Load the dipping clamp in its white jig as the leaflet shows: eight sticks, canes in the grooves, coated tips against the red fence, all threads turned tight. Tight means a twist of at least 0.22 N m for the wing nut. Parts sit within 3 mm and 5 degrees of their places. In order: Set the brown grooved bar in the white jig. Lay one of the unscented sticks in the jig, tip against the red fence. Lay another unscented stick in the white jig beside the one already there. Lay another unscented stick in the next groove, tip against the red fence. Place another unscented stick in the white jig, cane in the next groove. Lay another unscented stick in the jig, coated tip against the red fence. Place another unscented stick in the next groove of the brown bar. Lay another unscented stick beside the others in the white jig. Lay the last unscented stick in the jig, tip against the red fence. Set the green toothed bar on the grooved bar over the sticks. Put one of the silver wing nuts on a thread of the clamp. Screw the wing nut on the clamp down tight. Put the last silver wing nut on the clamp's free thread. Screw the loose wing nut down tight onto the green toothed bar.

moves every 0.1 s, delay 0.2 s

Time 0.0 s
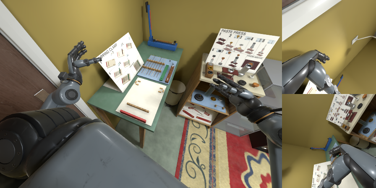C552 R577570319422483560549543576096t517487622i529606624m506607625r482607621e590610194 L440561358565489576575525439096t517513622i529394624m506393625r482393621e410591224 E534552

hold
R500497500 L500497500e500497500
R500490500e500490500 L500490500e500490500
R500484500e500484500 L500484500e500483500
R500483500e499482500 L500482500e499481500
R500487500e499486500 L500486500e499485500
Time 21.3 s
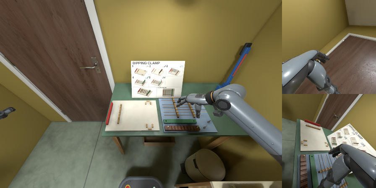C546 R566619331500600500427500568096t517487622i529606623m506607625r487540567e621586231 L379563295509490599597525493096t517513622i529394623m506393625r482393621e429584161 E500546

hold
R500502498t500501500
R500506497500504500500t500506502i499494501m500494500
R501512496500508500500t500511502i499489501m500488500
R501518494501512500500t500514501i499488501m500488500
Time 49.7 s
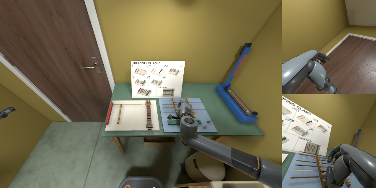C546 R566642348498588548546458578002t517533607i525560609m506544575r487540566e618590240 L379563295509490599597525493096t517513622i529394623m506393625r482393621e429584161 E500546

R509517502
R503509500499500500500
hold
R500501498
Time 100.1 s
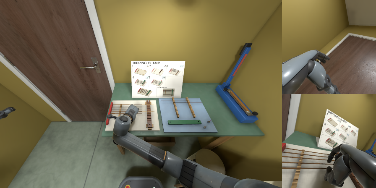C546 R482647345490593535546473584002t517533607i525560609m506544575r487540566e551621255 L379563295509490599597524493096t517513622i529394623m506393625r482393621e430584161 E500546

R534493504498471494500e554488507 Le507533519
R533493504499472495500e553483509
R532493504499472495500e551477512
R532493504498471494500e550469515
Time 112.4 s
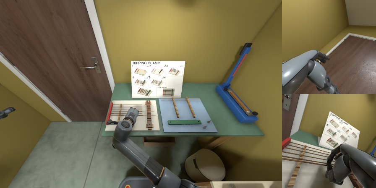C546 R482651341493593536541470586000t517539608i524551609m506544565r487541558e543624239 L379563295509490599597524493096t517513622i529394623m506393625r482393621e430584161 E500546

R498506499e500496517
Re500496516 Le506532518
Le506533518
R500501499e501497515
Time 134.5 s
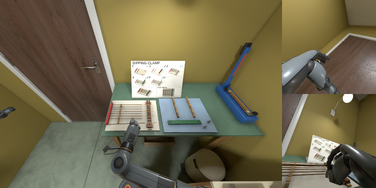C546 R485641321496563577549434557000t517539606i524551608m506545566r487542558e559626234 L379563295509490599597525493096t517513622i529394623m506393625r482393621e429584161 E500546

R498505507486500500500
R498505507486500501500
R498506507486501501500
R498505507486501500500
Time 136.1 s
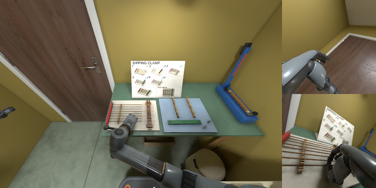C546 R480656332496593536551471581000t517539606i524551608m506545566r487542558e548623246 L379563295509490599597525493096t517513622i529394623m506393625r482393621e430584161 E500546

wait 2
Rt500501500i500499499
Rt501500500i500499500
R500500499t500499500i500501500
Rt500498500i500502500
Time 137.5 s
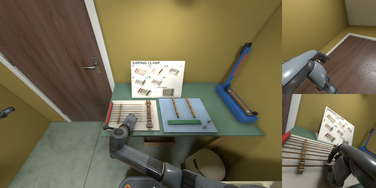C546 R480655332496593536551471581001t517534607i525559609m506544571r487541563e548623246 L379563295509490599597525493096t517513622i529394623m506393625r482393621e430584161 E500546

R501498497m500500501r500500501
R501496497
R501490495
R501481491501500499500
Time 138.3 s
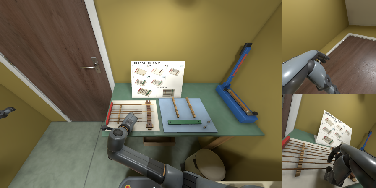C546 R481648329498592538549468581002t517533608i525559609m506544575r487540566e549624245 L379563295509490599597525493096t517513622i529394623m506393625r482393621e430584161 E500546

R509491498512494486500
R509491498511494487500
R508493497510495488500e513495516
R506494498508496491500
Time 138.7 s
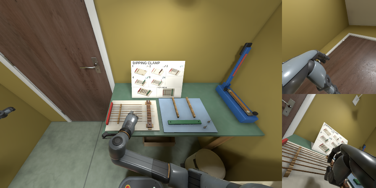C546 R485642328511584554534446577002t517533608i525559609m506544575r487540566e555623248 L379563295509490599597525493096t517513622i529394623m506393625r482393621e430584161 E500546

R504496499505497494500
hold
hold
hold
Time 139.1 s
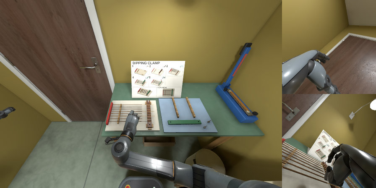C546 R488639329518575564521434572002t517533608i525559609m506544575r487540566e561622251 L379563295509490599597525493096t517513622i529394623m506393625r482393621e429584161 E500546

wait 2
Rt500499501i500502503m500500501
Rt499493507i501511511m500501511
Rt499477515i502528516m500514533
Rt500465514i503539511m500544546
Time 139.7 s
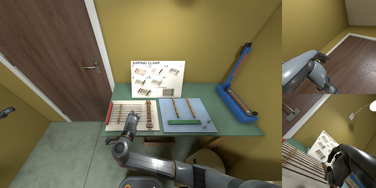C546 R488639329518574564521433572003t517533608i525561611m506544576r487540566e561622251 L379563295509490599597525493096t517513622i529394623m506393625r482393621e429584161 E500546

Rt501464506i503533503m500557536
Ri502516499m500543515
Ri501507498m500524501
Rt500495499i500502499m500511499
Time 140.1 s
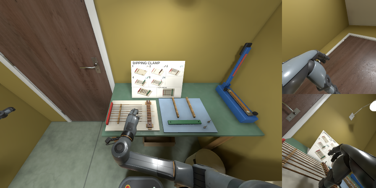C546 R488639329518575564521433572085t517495623i529603624m506591625r487540566e561622251 L379563295509490599597525493096t517513622i529394623m506393625r482393621e430584161 E500546

hold
hold
hold
hold
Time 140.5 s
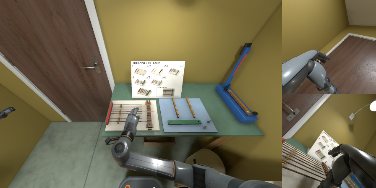C546 R488639329518574564521433572096t517487622i529602625m506607625r487540566e561622251 L379563295509490599597525493096t517513622i529394623m506393625r482393621e430584161 E500546

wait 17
R509500507498498500500t500512502i500497500m500494500
R518498516495495500500t500518502i499491500m500489500
R529497525491492501500t500517501i499490499m500488500
R536496532489491502500t500512500m500488500
R540495535488490502500t500512500i499494499m500488500e537485515
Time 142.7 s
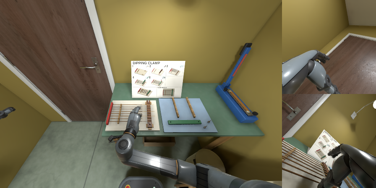C546 R492639332516577562518436575086t517497624i528597626m506601625r487540566e565622252 L379563295509490599597524493096t517513622i529394623m506393625r482393621e430584161 E500546

R543495534487490502500t500510500i499490500m500488500e537481517
R546495530486491501500t500508500i499487500m500488500e535480514
R549496525486492501500i499489500m500490500e533478512
R552497517486494501500i500495500m500495500e533476510 Le506532518
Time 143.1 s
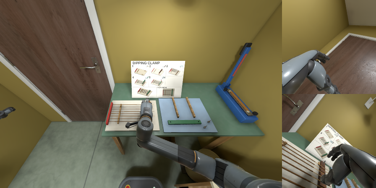C546 R508638347506588548508452587056t517513624i527586625m506586625r487540566e582616255 L379563295509490599597525493096t517513622i529394623m506393625r482393621e429584161 E500546

R553498510485495501500t500499500i500499500m500499500 Le506533518
R553500504484496501500t500504500i500498500m500498500r500500499 Le506533519
R554500499485497500500t500499500i500499500m500499500r500500501 Le507533519
R554501493487496499500t500504500i500497500m500497500r500500499
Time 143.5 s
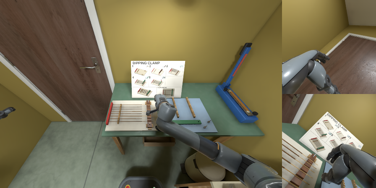C546 R529636355501596528499472596044t517517624i526576625m506577625r487540566e599606255 L379563295509490599597525493096t517513622i529394623m506393625r482393621e429584161 E500546

R553503488489494499500t499500500i500501500m500499500r500500501
R551504483491492500500i500501500
R550505478493490500500
R547506474495490500500
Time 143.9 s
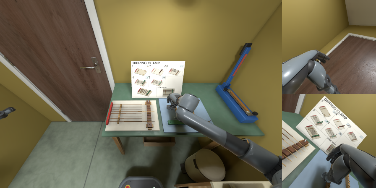C546 R553637353501600509491491599039t517519624i526574625m506575625r487540566e613593250 L379563295509490599597525493096t517513622i529394623m506393625r482393621e429584161 E500546

R544507472497492500500
R536510473
R526512477499501500500
R516513482499505500500
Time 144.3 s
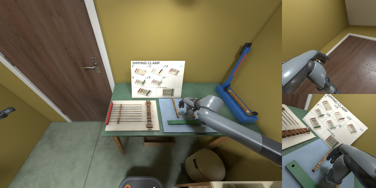C546 R572639343500600501477499597041t516518624i526576625m506575625r487540567e624576237 L379563295509490599597525493096t517513622i529394623m506393625r482393621e429584161 E500546

R510513485499509499500
R505512488500510499500
R502511490500510500500e494520505
R501510491500509500500
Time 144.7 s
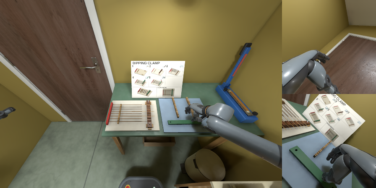C546 R580644335500600500483500599041t516518624i526576625m506575625r487540567e626573229 L379563295509490599597525493096t517513622i529394623m506393625r482393621e429584161 E500546

R501508492500508499500
R500505495
R500503497
hold
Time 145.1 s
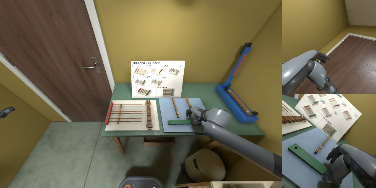C546 R581648333500600499496501600041t516518624i526576625m506575625r487540567e624578226 L379563295509490599597525493096t517513622i529394623m506393625r482393621e430585161 E500546

hold
hold
R502508497500501501500
R502515496
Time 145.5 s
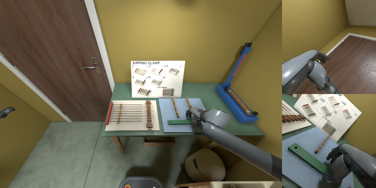C546 R581648332501600499497501600041t516518624i526576625m506575625r487540567e624579226 L379563295509490599597525493096t517513622i529394623m506393625r482393621e430585161 E500546

R502517496
R501514497
R501509498
hold
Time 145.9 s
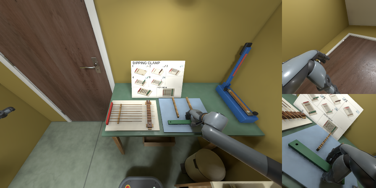C546 R581654332500600499498501600041t516518624i526576625m506575625r487540567e623582225 L379563295509490599597525493096t517513622i529394623m506393625r482393621e430585161 E500546

hold
Rt501500500
Rt501503500i500498500m500497500
Rt501505500i500495500m500495500
Rm500495500
Rt500505500i500495500m500495500
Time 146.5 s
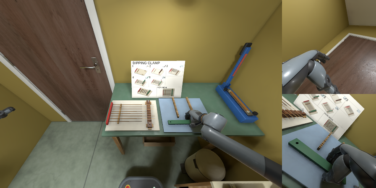C546 R581655332500600499498501600041t516518624i526575625m506574625r487540567e622583226 L379563295509490599597525493096t517513622i529394623m506393625r482393621e430585161 E500546

Rt500505500i500495500m500495500
Rt500506500i500495500m500495500
Rt500506500i500495500m500495500
Rt500507500i500495500m500495500
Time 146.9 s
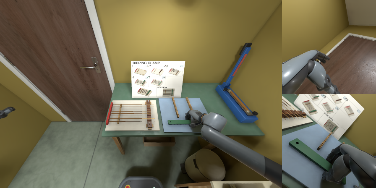C546 R581655332500600499498501600031t516521624i526569625m506568625r487540567e622583226 L379563295509490599597525493096t517513622i529394623m506393625r482393621e430585162 E500546

Rt501503499i500495500m500499500
Rt501507498i500499499m500498499
R501503498t501514497i500496499m500495498r500500498
Rt502521495i500493498m500492497r500500497
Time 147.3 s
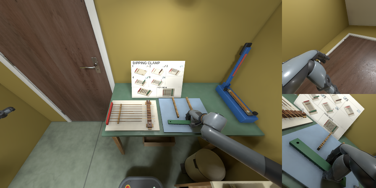C546 R581655332500600499498501600025t516522624i525564625m506564625r487540567e622583226 L379563295509490599597525493096t517513622i529394623m506393625r482393621e430585162 E500546

R501501498t502522495i499492498
R501492498i499491497m500490496r500500497
R501480498r500500497
R498468499500499500500i499490497r500500497
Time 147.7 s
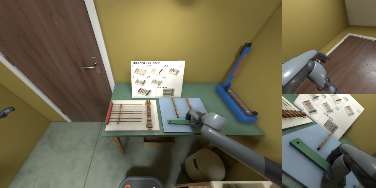C546 R581654332500600499498501600023t516525624i525565625m506564625r487540564e622583226 L379563295509490599597525493096t517513622i529394623m506393625r482393621e430585161 E500546

R494464500500496500500r500500497
R486474503500490500500
R479488506500485500500r500501497
R475495508500483500500
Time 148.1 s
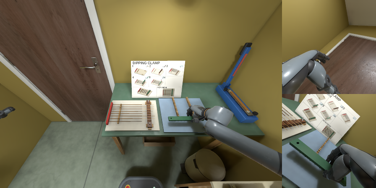C546 R579641333500600499493501600023t516525624i525565625m506564625r487540560e625575227 L379563295509490599597525493096t517513622i529394623m506393625r482393621e430585162 E500546

R474497509500482500500
R474497509500482501500r500501499
R475497508500483501500
R474497508500483501500
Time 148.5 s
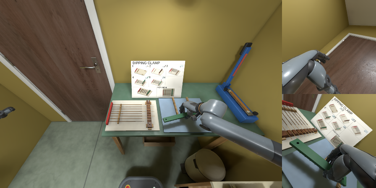C546 R567639337500600499467501594023t516525624i525565625m506564625r487541558e626573235 L379563295509490599597525493096t517513622i529394623m506393625r482393621e430585161 E500546

R474498508500482501500r500501499
R474499509500482500500
R474499509500483500500
R474500508500483501500
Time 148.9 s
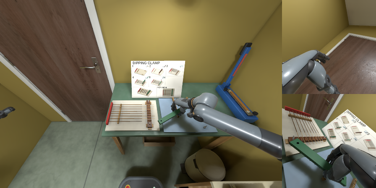C546 R556638341500600498443501582023t516525624i525565625m506564625r486542557e624575245 L379563295509490599597525493096t517513622i529394623m506393625r482393621e430585161 E500546

R474500508500482501500
R474501508500482501500
R473501509500482500500
R474501509500483500500
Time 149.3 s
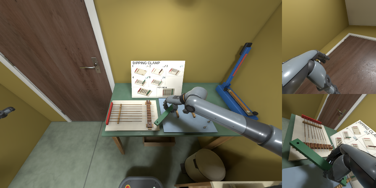C546 R544638346500600498423501564023t516525624i525565625m506564625r486543556e620578256 L379563295509490599597525493096t517513622i529394623m506393625r482393621e430585161 E500546

R474501509500483501500
R474501508500483501500
R473501508500483500500
R473501509500482500500
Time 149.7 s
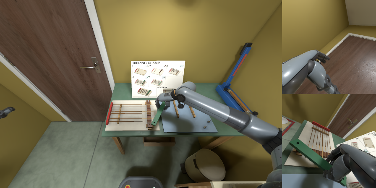C546 R533638350499600498409501541023t516525624i525565625m506564625r486543556e612581268 L379563295509490599597525493096t517513622i529394623m506393625r482393621e430585161 E500546

R474501508500482501500
R474501508500483501500
R475501508500484500500
R479503506500487500500
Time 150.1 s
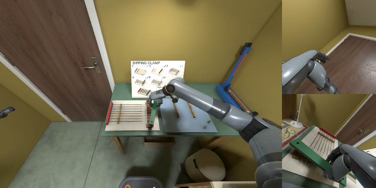C546 R521639354500600497401500515023t516525624i525564625m506564625r486543556e602583279 L379563295509490599597525493096t517513622i529394623m506393625r482393621e430585161 E500546

R486505503500490500500
R493507500
R499507499
R501506498
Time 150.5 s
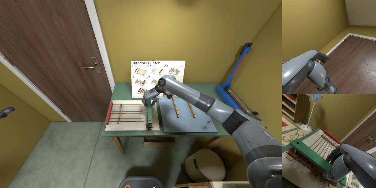C546 R513641357500600497400500497023t516525624i525564625m506564625r486543556e591584287 L379563295509490599597524493096t517513622i529394623m506393625r482393621e430585161 E500546

R501503498
hold
hold
hold
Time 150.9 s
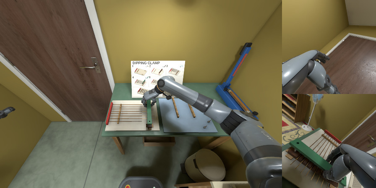C546 R513643357500600497400500497023t516525624i525565625m506564625r486543556e590585288 L379563295509490599597525493096t517513622i529394623m506393625r482393621e430584161 E500546

hold
R501502498501499501500
R501503498
R501503498501499501500
R501503499
R501502499500499500500
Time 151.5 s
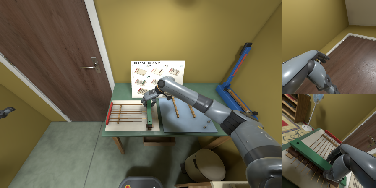C546 R513643357499600498400499496023t516525624i525565625m506564625r486543556e590585287 L379563295509490599597525493096t517513622i529394623m506393625r482393621e430584161 E500546

R500501498500499500500
hold
hold
hold
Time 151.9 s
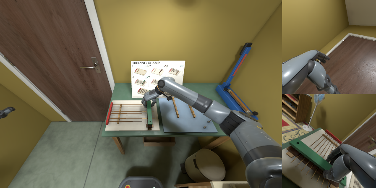C546 R513644357499600498400498495023t516525624i525565625m506564625r486543556e590585287 L379563295509490599597525493096t517513622i529394623m506393625r482393621e430584161 E500546

hold
R500500498
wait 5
R501504497
R501507497
R501506498
hold
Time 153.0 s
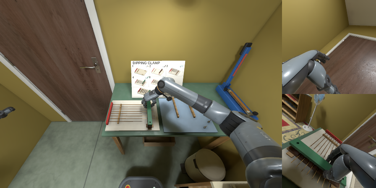C546 R513645357499600498400498495023t516525624i525564625m506564625r486543556e590586287 L379563295509490599597525493096t517513622i529394623m506393625r482393621e430584161 E500546

R500501498
hold
hold
hold
R500504499
